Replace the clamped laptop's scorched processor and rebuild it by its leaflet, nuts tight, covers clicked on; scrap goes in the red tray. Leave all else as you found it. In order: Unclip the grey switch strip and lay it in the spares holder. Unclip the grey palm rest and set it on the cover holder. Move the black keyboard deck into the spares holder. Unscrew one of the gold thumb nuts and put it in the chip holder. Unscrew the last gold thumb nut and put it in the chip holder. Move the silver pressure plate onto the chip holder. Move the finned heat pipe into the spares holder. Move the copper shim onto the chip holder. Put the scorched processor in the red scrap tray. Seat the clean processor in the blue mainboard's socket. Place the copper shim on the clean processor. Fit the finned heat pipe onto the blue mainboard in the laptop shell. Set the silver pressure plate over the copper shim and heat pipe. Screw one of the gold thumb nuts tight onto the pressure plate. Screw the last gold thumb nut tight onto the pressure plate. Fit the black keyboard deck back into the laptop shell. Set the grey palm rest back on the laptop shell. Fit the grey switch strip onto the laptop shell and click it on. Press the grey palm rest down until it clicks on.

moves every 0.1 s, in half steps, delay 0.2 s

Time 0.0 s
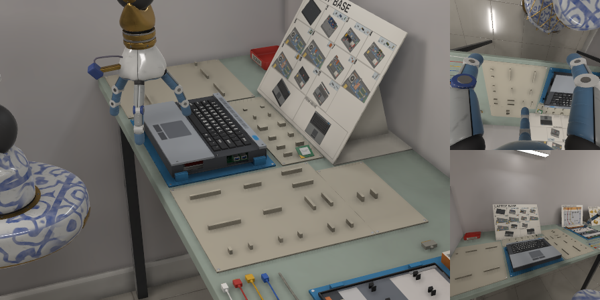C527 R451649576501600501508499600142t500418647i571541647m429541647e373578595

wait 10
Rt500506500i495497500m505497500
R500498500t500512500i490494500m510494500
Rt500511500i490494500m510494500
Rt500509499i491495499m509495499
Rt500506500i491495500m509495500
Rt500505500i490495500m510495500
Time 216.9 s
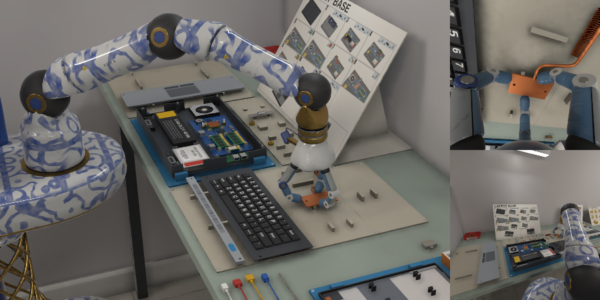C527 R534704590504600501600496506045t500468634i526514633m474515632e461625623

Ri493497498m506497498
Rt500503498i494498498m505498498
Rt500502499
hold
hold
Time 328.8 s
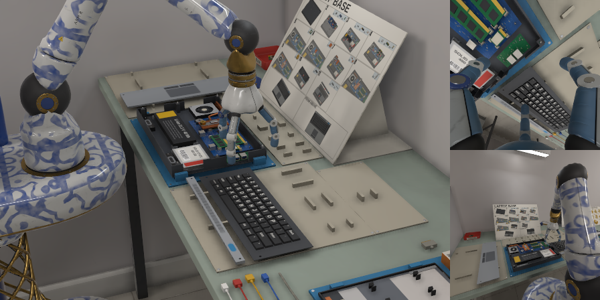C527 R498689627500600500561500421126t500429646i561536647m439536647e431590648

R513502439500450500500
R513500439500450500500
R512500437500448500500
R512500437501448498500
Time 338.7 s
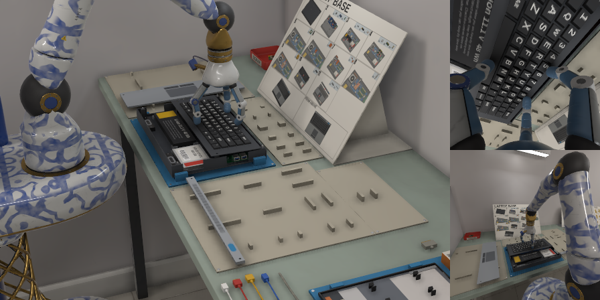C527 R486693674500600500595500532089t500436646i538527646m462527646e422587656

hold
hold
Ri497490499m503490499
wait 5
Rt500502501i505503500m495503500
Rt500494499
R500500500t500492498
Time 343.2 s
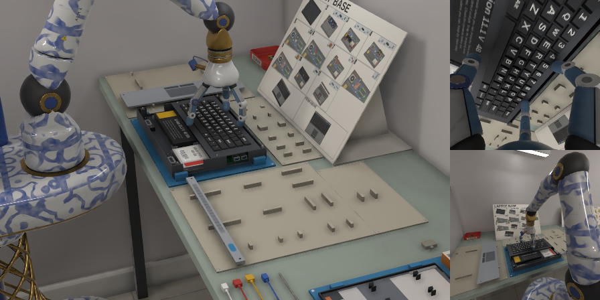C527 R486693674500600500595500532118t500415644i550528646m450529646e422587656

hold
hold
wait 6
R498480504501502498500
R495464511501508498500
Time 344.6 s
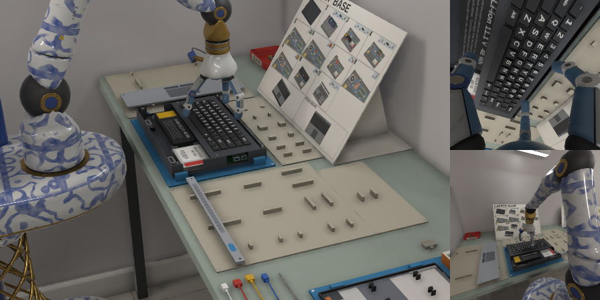C527 R485688676501600499597499525119t500412643i550528646m450529646e418585656

R476500553499538497500
R477500551499538497500
R478500552499538497500
R478500552497538496500
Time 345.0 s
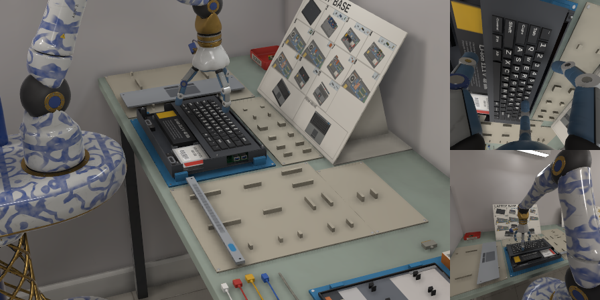C527 R480688688502600498600498497119t500412643i550528646m450529646e416585660

R478500552498538495500
R478498554500538496500
R478500554499536497500
R477500551499536497500
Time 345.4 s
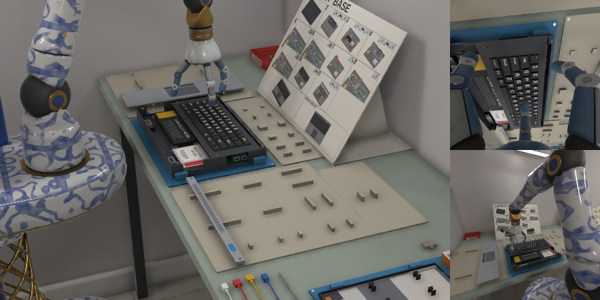C527 R475688699504600495595495469119t500412643i550528646m450529646e414586665

R477500551499538497500
R478500552499538497500
R478500552499538497500
R478500552500538496500
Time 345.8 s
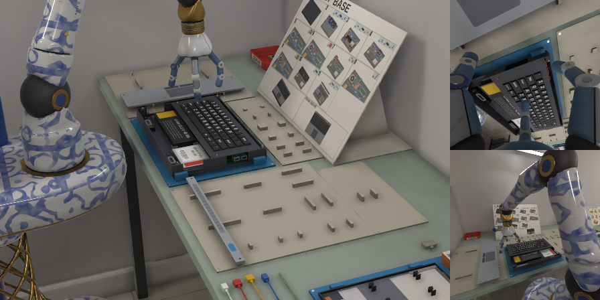C527 R471688710505600493582492444119t500412643i550528646m450529646e413587670

R477500551500538496500
R478500552499538497500
R478500554499538497500
R478504552499536497500
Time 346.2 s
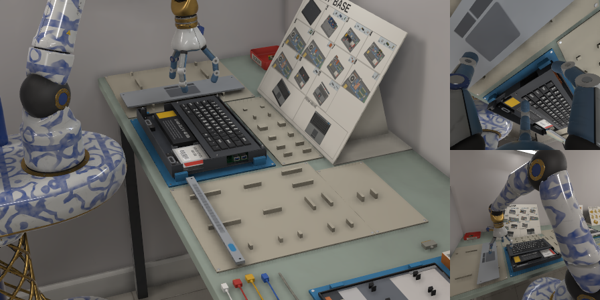C527 R466688721505599491563490423119t500412643i550528646m450529646e411590677

R479512546499532497500
R484524537499528497500
R491530522501518498500
R496530509
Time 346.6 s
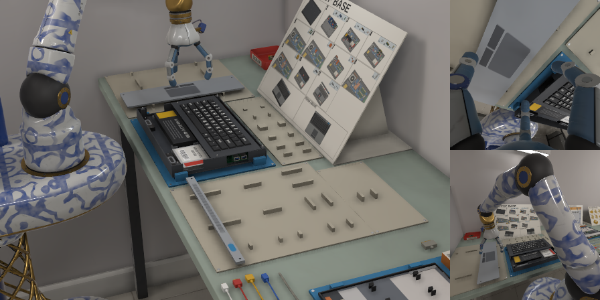C527 R461689732504599489540488409119t500412643i550528646m450529646e410594685

R500520500
hold
hold
hold
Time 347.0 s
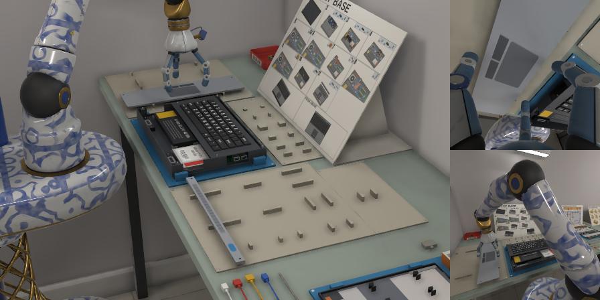C527 R460695735504599488532488406119t500412643i550528646m450529646e411597689

hold
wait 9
R500514500t500494497
R501530498
R501532498500502500500t500495498
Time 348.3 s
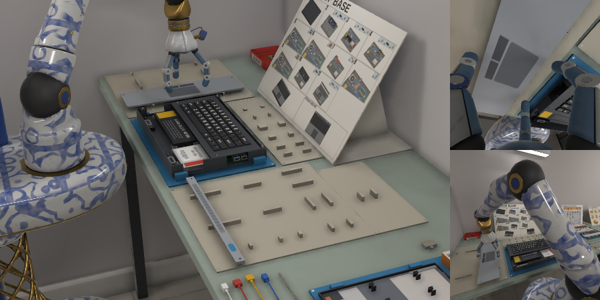C527 R460695735504599489532488406120t500412643i550528646m450529646e411596689

R500526500
R498516504t500499500
R497506505
Ri500501500
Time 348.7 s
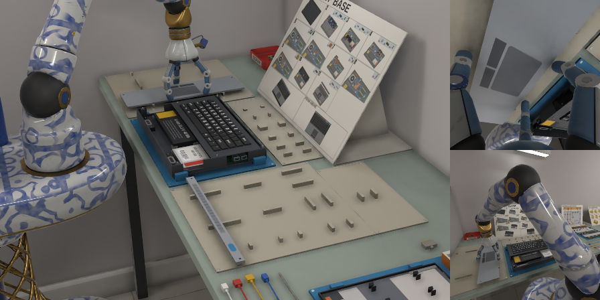C527 R460701735504599488531488406124t500406640i550528646m450529646e412599691

Rm499499500
Ri500500501
Rm499498500
Rt500512505m499498501
Rt500518506i499498501
Rt500517505i499498500
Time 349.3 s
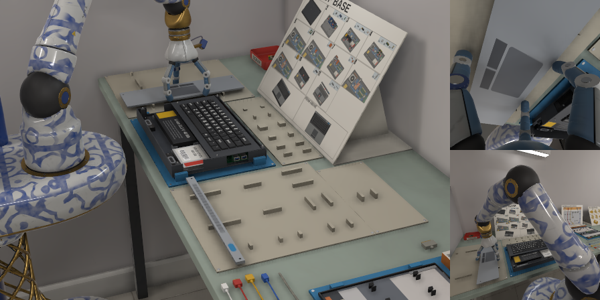C527 R460702736504599488532488406125t500406640i550530647m450529646e412599691

Rt500517502
Rt500521502i499496499m500497500
Rt500526502i499493498m501496499
Rt500526502i499490497m502492498
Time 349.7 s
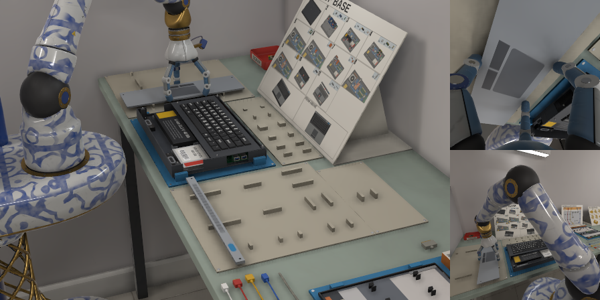C527 R460702736504599488532488406116t500421645i550532647m449531647e412599691

Rt500524504i499484498m502487498
Rt500519505i497480499m503481498
hold
hold
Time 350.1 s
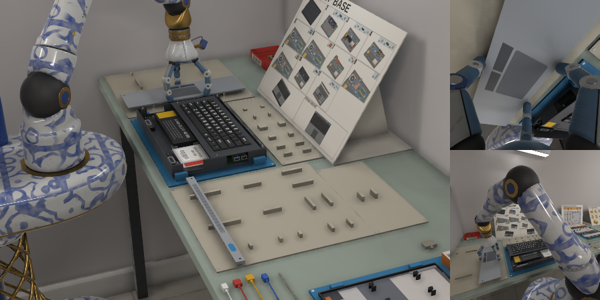C527 R460702736504599488531488406116t500425645i551534645m450535645e412599692

R500496500
R500494500
R500492500
R500488500
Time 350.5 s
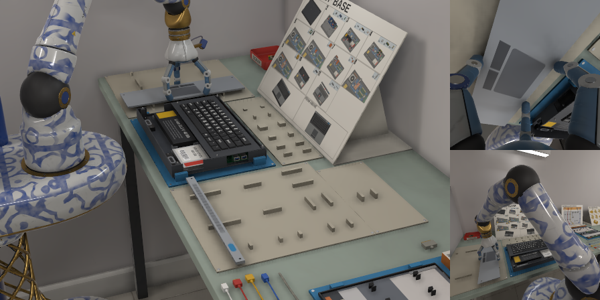C527 R460702736504599489531488406116t500421645i552531645m449531645e412599691

R500470500
R501450498500498500500
R500438487500490500500
R501438471500482500500
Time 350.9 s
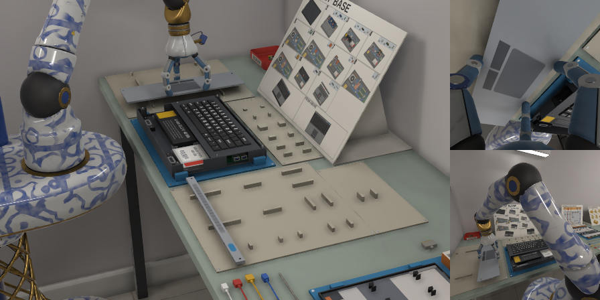C527 R460697736504599489532488406116t500421645i552531645m449531645e411598690

R502460456500472500500
R500484446499466502500
R500496442497462501500
R503498441498462499500
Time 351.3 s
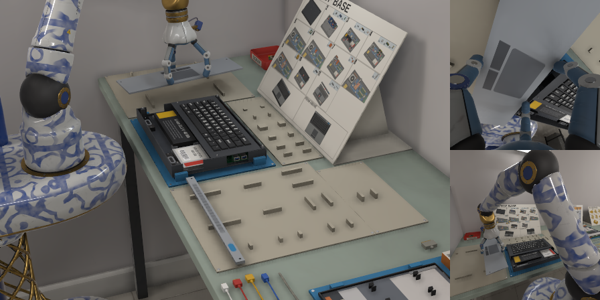C527 R460687729506599490547488412116t500421645i552531645m449531645e409592682

R503498441500462500500
R501498440499464502500
R500498442499464502500
R500498442500462500500
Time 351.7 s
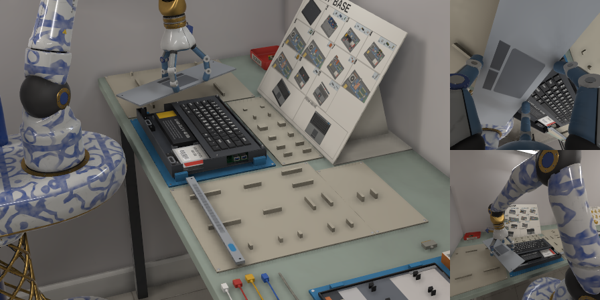C527 R461687716509599492570488429116t500421645i552530645m449531645e407586672

R502498443500462500500
R501498440498464499500
R503498441497464501500
R503496441499464502500
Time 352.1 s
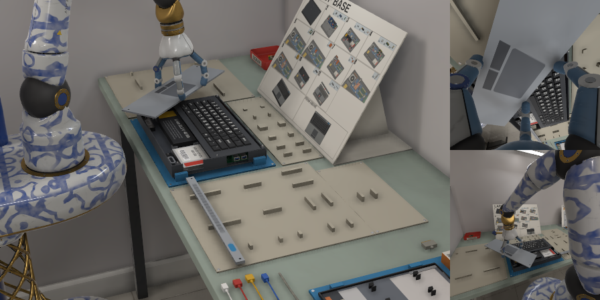C527 R461687703511599495587488452116t500421645i552530645m449531645e404583663

R502498443499464502500
R500498442500462500500
R501498440500462500500
R501498440497464501500
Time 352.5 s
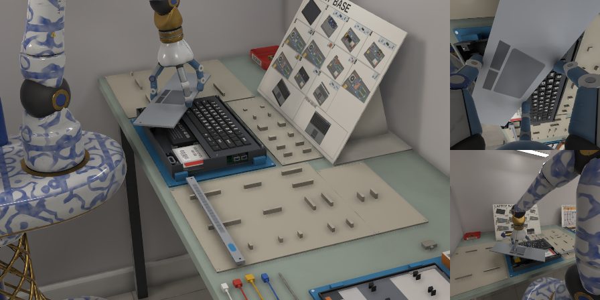C527 R461687691512599498597488478116t500421645i552530645m449531645e400580654

R503498441497464501500
R503498441500464500500
R500498442500464500500
R501498445497464501500
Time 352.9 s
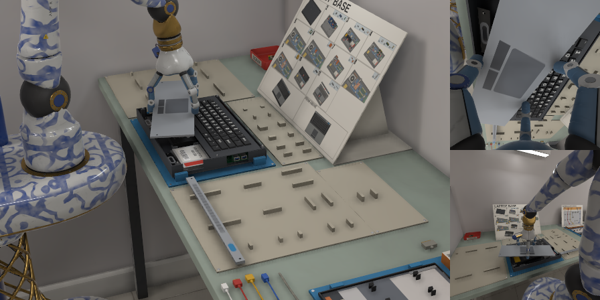C527 R461687678512599501599488506116t500421645i552530645m449531645e396579647

R503500454497470501500
R502502465499478502500
R501504480
R501504494498496499500
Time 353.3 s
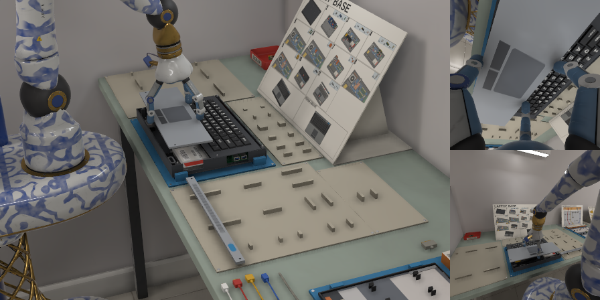C527 R462687667512599504595488529116t500421645i552530645m449531645e393578642

R500504500498500499500
hold
hold
hold
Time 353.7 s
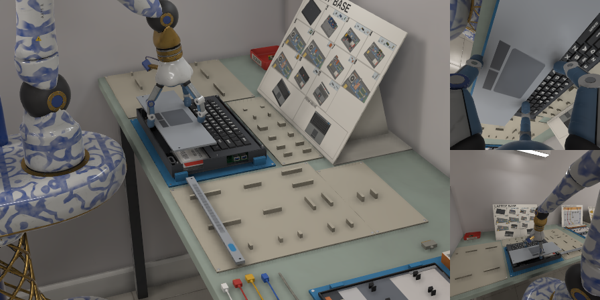C527 R462688666512599504594488532116t500421645i552530645m449531645e393578642

hold
R496506498
R496512496
R496516496501502498500
R496518496
R496516496
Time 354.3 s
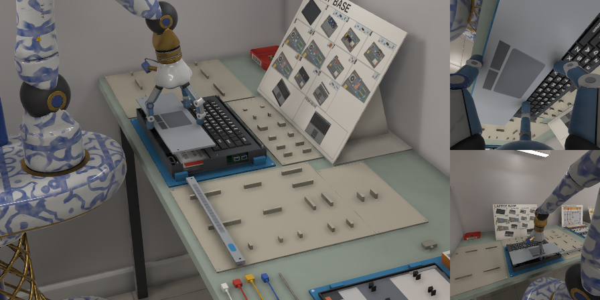C527 R461690666512599504594488532116t500421645i552530645m449531645e393578642

R496514498
hold
R500502500
hold
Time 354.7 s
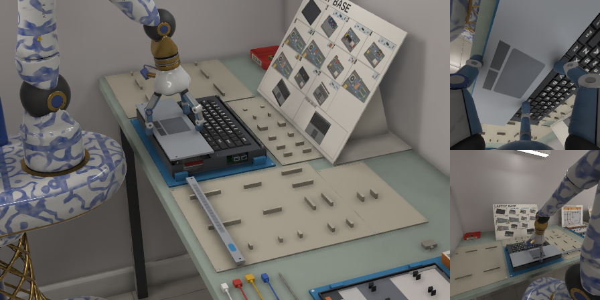C527 R460693665513599504594487531116t500421645i552530645m449531645e395579643

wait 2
R500502500501500498500
R501506498
R501508498
R500508500
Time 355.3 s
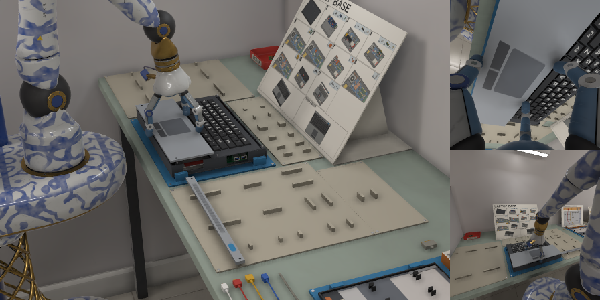C527 R460694665513599504594486531116t500421645i552530645m449531645e395579643

R500506500
hold
hold
hold
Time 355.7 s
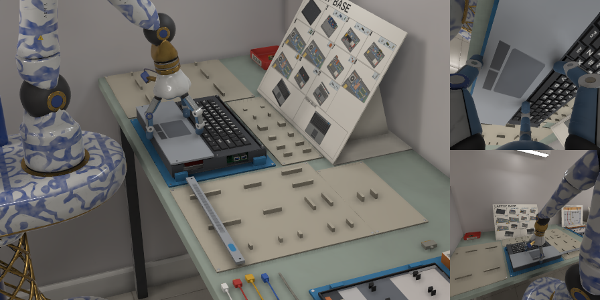C527 R460695665513599505594486531116t500421645i551530645m449531645e396579644

hold
R500500500
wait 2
Rt500496501i510506500m490506500
Rt500503503i512507499m488507499
Rt500505504i514508498m486508498
Rt500501502i507504499m495504499
Rt500496499i498499500m502499500
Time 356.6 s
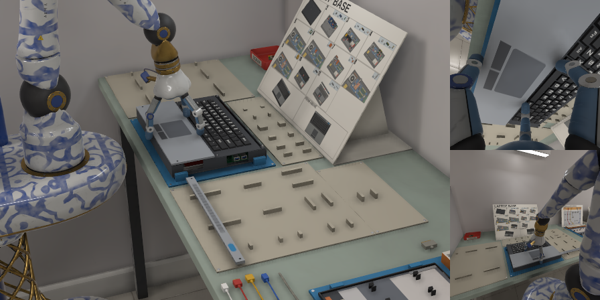C527 R460695665513599505594486531127t500419647i558534645m443534645e396579644

Rt500488495i494497501m505497501
Rt500481489m505497501
Rt500489494i497498501m503498501
Rt500502500i499499501m501498501
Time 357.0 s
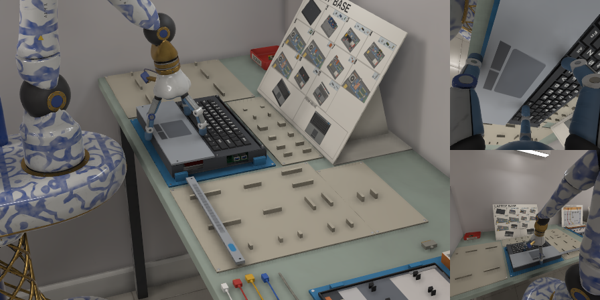C527 R460695665513599504594486531135t500417647i562536644m439537644e396579644

Rt500509505
Rt500509504i500499501m500499501
hold
Rt500503501
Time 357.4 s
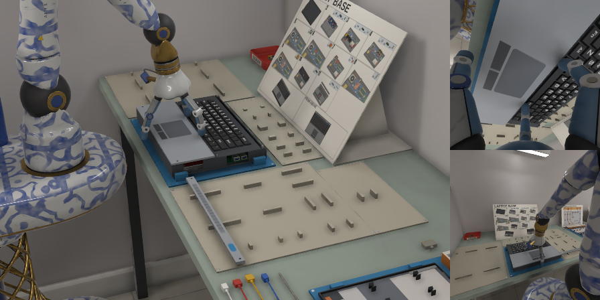C527 R460695665513599504594486531136t500407641i559534645m442534645e396579644

R500492500i499499502m500500501
R500484500
R500484500i499500501
R500486500
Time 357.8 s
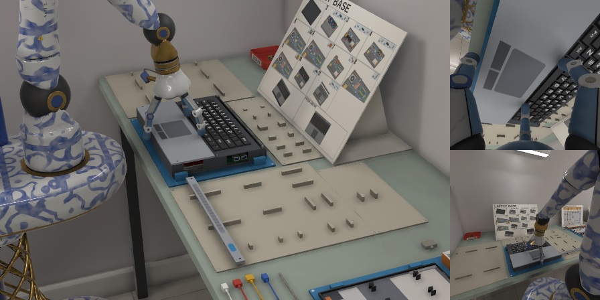C527 R461695665513599504594486531131t500414645i559534646m442534646e395579644

Ri500500499
hold
hold
hold
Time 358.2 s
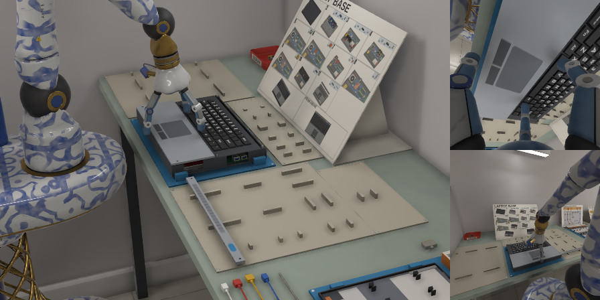C527 R460692665513599504594486531130t500414645i558533647m442534647e393578642

R503490490t500512502i496498500m504497500
R505482476t500518502i491495500m509494500
R510486462499500502500t500517501i490494500m509494500
R513494453t500512500i490494500m510494500
